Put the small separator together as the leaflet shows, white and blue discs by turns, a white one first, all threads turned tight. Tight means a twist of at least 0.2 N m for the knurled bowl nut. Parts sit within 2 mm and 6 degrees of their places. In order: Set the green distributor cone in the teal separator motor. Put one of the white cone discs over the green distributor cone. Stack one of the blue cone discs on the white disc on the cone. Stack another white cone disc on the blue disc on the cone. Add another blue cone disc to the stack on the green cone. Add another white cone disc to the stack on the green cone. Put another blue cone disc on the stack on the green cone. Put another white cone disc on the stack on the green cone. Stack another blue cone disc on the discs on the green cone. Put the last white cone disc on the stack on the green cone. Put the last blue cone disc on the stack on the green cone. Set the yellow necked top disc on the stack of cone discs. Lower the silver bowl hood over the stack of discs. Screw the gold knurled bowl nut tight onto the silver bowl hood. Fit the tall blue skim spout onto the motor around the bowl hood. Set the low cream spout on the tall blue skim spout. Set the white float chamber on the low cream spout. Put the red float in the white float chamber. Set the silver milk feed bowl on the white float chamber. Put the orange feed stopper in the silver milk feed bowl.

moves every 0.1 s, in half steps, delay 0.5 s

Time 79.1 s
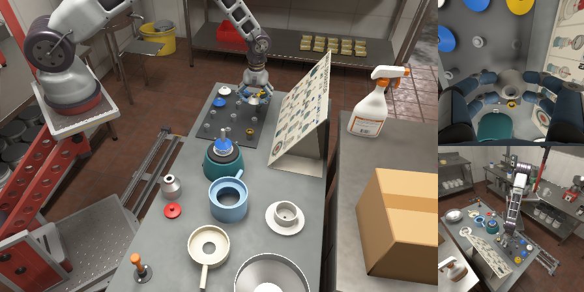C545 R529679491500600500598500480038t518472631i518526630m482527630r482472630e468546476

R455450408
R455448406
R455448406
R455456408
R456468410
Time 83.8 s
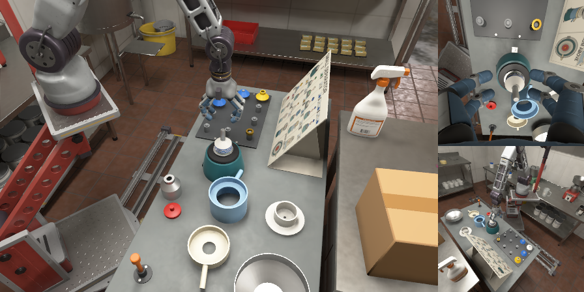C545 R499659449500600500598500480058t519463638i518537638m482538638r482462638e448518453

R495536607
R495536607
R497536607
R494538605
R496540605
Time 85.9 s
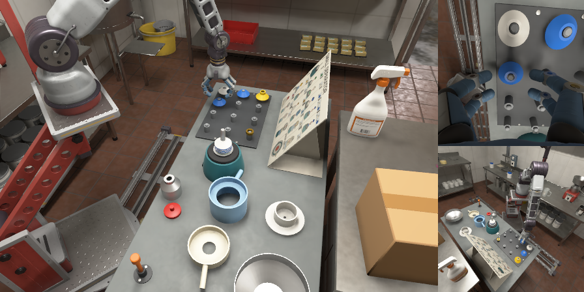C545 R496692522500600500598500480059t519462638i518537638m482538638r482462638e459547501

R500528500
R500518500
hold
hold
hold
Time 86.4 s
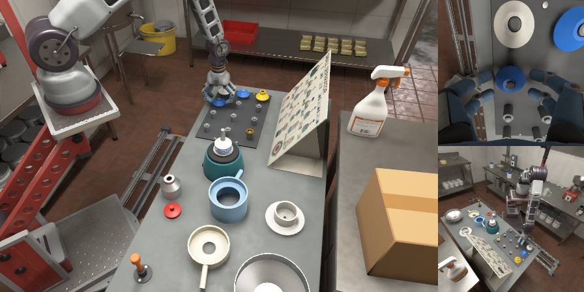C545 R496701522500600500598500480059t519462638i518537638m482538638r482462638e462554503

R500500500
Rt500502498i500498498m500498498r500502498
Rt500505493i500495493m500495493r500505493
hold
Ri500496495m500496495r500504495
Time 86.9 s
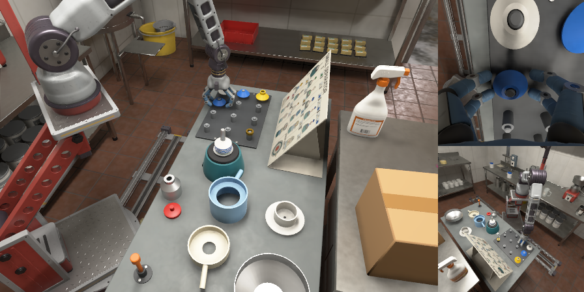C545 R496704522500600500598500480058t519463638i518537637m482537638r482463638e463556503

Ri500496498m500496498r500504498
Rt500501499i500496499m500495499r500505499
Rt500502500i500495500
Rt500503500i500495500m500495500r500505500
Rt500504500i500501500m500495500r500500499
Ri500501500m500501500
Rt500501500i500499500m500499500r500501500
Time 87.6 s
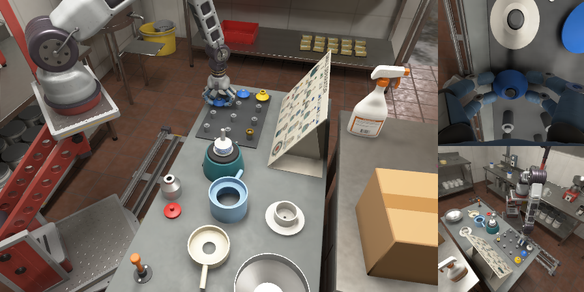C545 R496704522500600500598500480046t519467631i518530630m482530631r482470631e463556503

Rt500503499i500495499m500495498r500505499
Rt500504498i500493497m500492497r500507498
R500496500t500504499i500493498
R500488500i500495499
R500464500m500495499
R500444496
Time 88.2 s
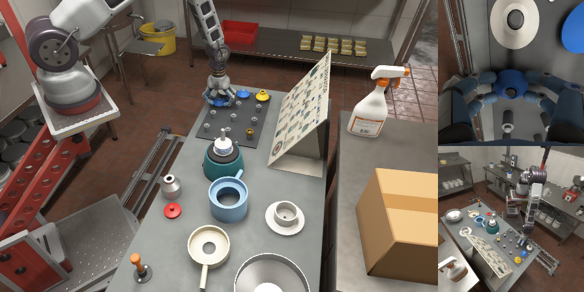C545 R496704522500600500598500480041t519471631i518528631m482528631r482471631e463556503

R502428478
R504424455i500495498
R504428428
R503440409
R504448395
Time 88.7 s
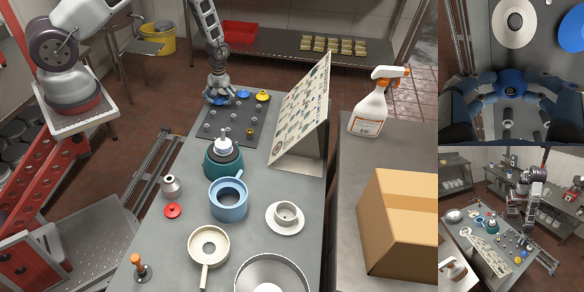C545 R496699522500600500598500480039t519472631i518527631m482526630r482472630e461550502

R505450393
R505450393
R505450393
R505450393
R505450393
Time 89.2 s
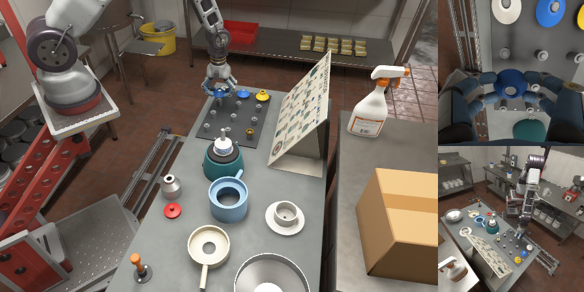C545 R497681505500600500598500480039t519472631i518527631m482526630r482472630e457534486

R503452393
R505452393
R505450393
R505452393
R506460395
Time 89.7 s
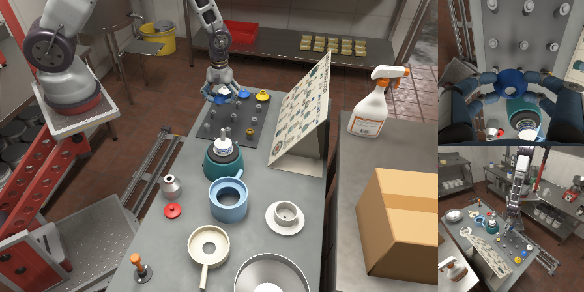C545 R498668477500600501598500480039t519472631i518527631m482526630r482472630e452523466

R506474399
R502504418
R502530439
R503538463
R502526482
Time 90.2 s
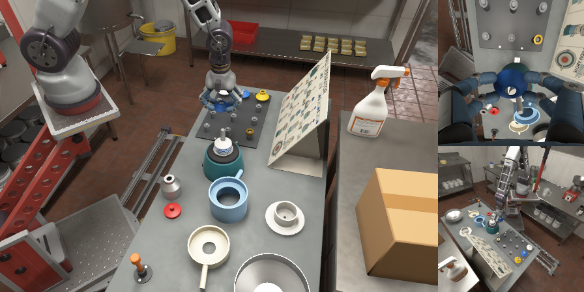C545 R499655449500600501598500480039t519472631i518527631m482526630r482472630e445516450

R500514496
hold
R500500500
hold
R500504500
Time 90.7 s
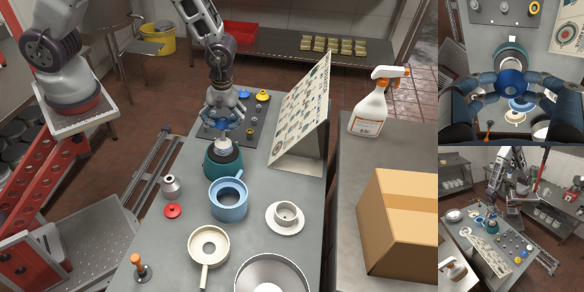C545 R500659432500600501598500480039t519472631i518527631m482526630r482472630e448519441

R499522498
R499540498
R497540499
R498532501
R498542501
R500556500
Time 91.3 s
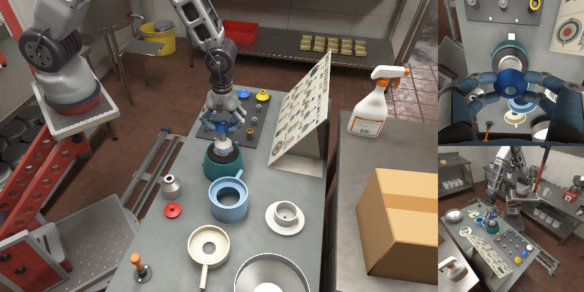C545 R500661431500600500598500480039t519472631i518527631m482526630r482472630e449521441

R500546500
R500524500
hold
hold
R500500500
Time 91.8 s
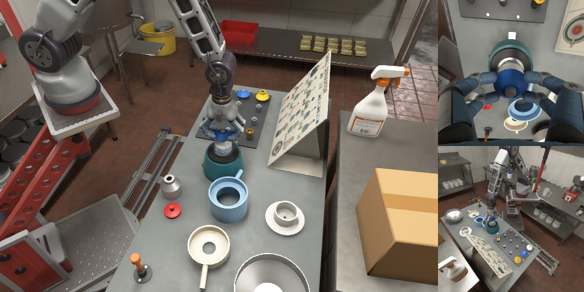C545 R500672431500600500598500480039t519472631i518527631m482526630r482472630e456528439

hold
Rt500503499i500496498m500496499r500504499
R500498500t500501500i500499500m500499500r500501500
R500496500t500499500i500501500m500501500r500499500
R500496500
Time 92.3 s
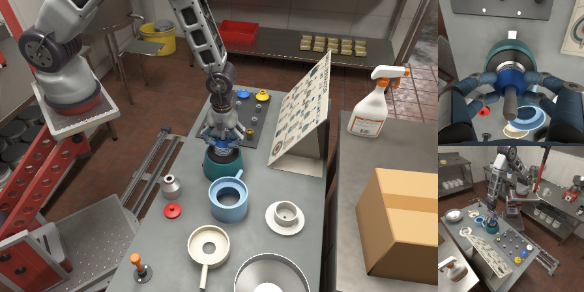C545 R500677431500600500598500480039t519472631i518527631m482526630r482472630e458530439

R500496500t500498500i500501500m500501500r500499500
R500492500i500502500m500502500r500498500
R500488500t500496500i500504500m500504500r500496501
R500482500t500494504i500508504m500508504r500493505
R500474500t500493507i500508507m500509507r500492508
R501450502r500495506
R500430506
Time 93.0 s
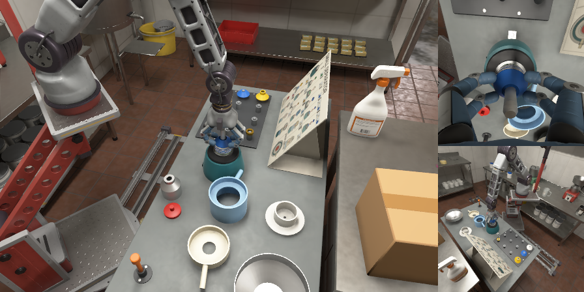C545 R500676431500600500598500480042t519470631i518528631m482527631r482471630e458529439

R501426523500506500500t500499502
R501438547500512500500
R503466574500518500500t500501500
R503494595500524500500t500501499
R503516606501526502500
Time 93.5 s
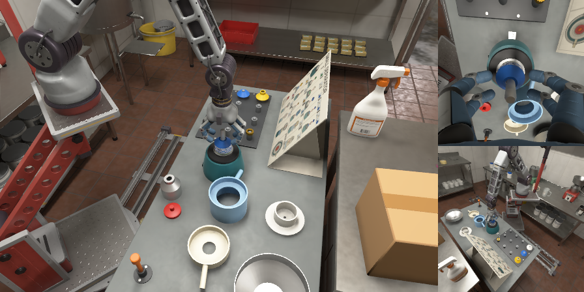C545 R500667431500600500598500480059t519462637i518537637m482537637r482462638e451522441

R501524607500528500500
R503528606502528499500
R502528609502528499500
R502528609502526499500
R502528609500526500500
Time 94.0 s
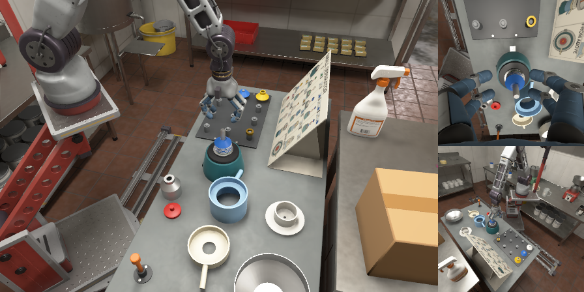C545 R500657449500600500594500465058t519463638i518537638m482538638r482463638e447518453

R503528606502528499500
R501528607502528499500
R501528607502526499500
R502528609502526499500
R504530608503528501500
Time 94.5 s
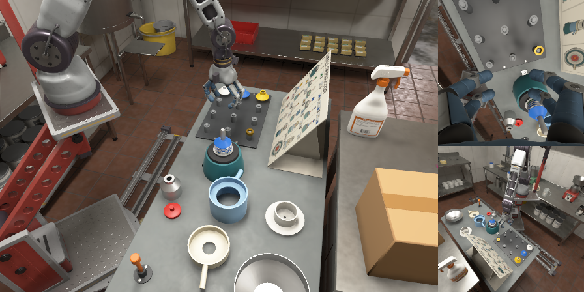C545 R501665477500600500582500443058t519463638i518537638m482538638r482463638e452523470

R504528608500528500500
R501528607500528500500
R501528607502526499500
R503534602502526499500
R503540595502524499500
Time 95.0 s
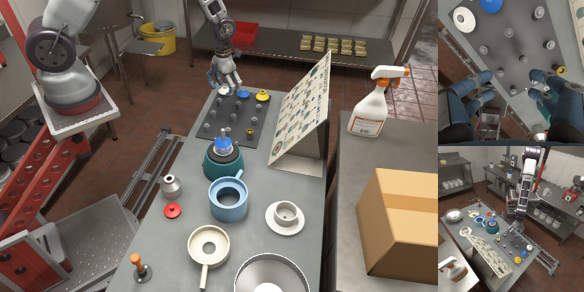C545 R501672506500600500566500425058t519463638i518537638m482538638r482463638e454531488

R501552575502518499500
R501558551502512499500
R500550528500508500500
R500532511
R499516503
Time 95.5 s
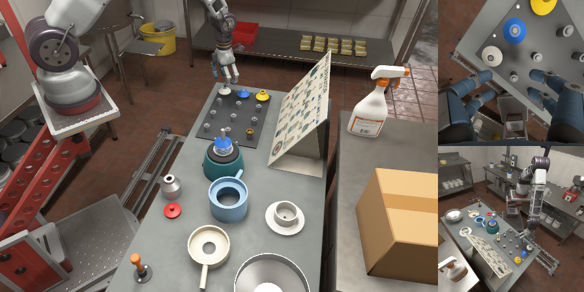C545 R502680533500600499546499411058t519463638i518537638m482538638r482463638e455544505

hold
hold
hold
R502524499
R502548499
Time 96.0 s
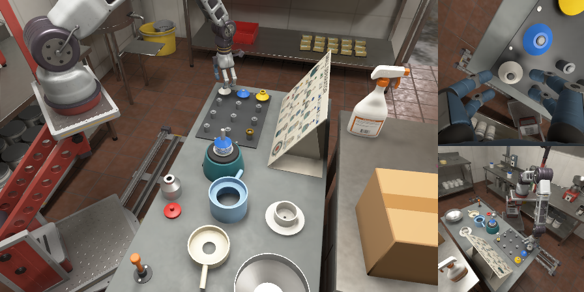C545 R502692543500600499538499407058t519463638i518537638m482538638r482463638e457553511

R502556499
R499542498
R500530500
R500520500
hold
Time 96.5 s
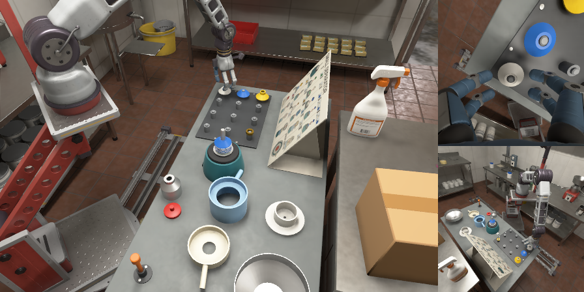C545 R502697543500600500538500407058t519463638i518537638m482538638r482463638e458557512

hold
hold
Rt500503495i500497495m500496495r500503495
Rt500505493i500495493m500495493r500505493
Ri500495494m500495494
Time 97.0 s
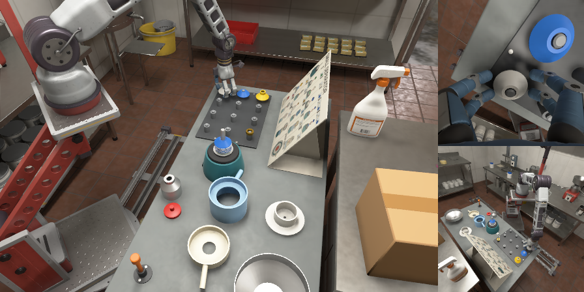C545 R502704543500600500538500407058t519463638i518537638m482538638r482463638e460563513

Ri500495497m500495497r500505497
Ri500495499m500495499r500505499
Rt500501500
Rt500502500i500495500m500495500r500505500
Rt500503500i500499500m500499500r500500499
Rt500503500
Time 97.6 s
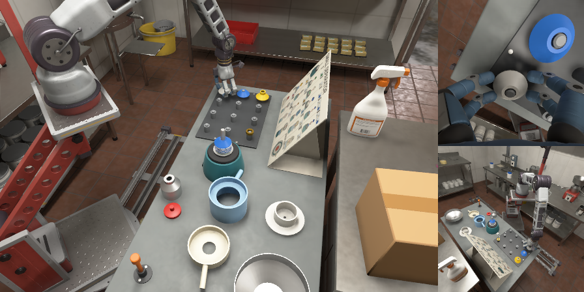C545 R502704543500600500538500407048t519468631i518531631m482532631r482468631e460563513

R500502500t500504500i500501500m500501500
Rt500506500
Rt500502499i500496499m500496499r500503500
Rt500502498i500492497m500492497r500506498
hold
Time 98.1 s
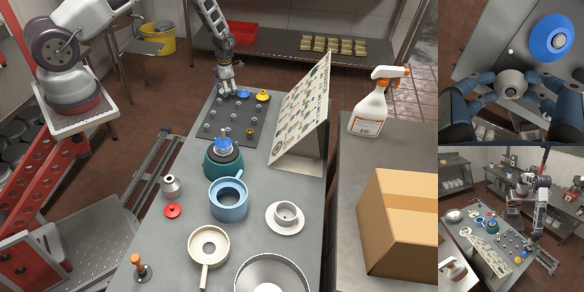C545 R502704543500600500538500407041t519471631i518528631m482528631r482470631e460563513

R498500501m500494499r500505499
R498494501t500503499i500495499m500495499
R500476500
R502454499
R500436489
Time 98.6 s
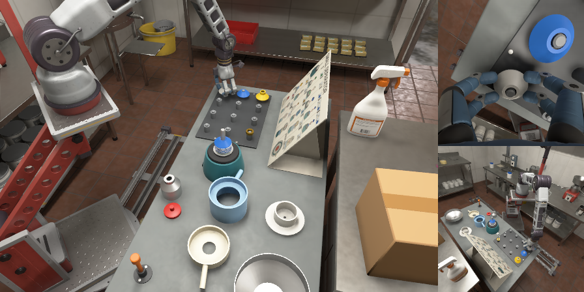C545 R502704543500600500538500407038t519472630i518526630m482527630r482472630e460563513

R500424472
R500424446
R499434421
R498448402
R498454396
